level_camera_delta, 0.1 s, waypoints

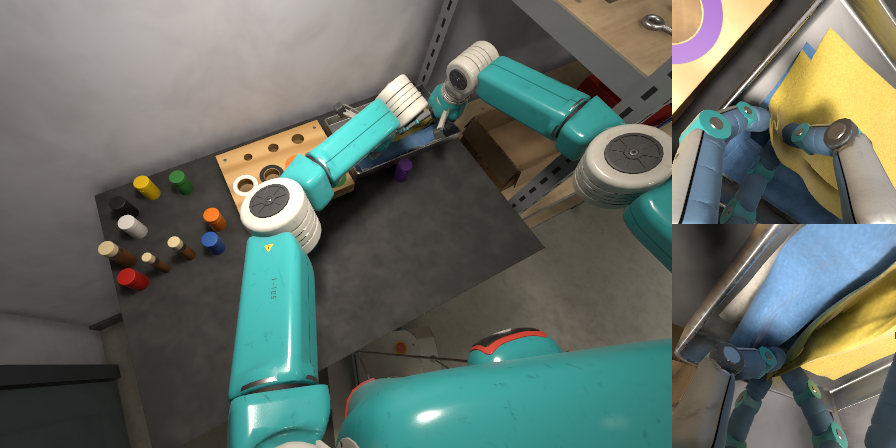R 274 607 563, 4 95 32, -42 -27 87, 0, tips 0 -7 120, 100 0 105, 0 6 119, -22 0 123. L 86 608 472, -19 94 29, -41 -35 85, 0, tips 0 7 120, 21 0 123, 0 -6 119, -98 0 106. Base. Camera 642, 3 91 40, 100 -4 0

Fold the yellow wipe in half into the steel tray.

R500499500500500500500t500507496i501500499m500491494r500500500 L500500500501499501514t500508502i501500501m500493503r501500501 B500500499
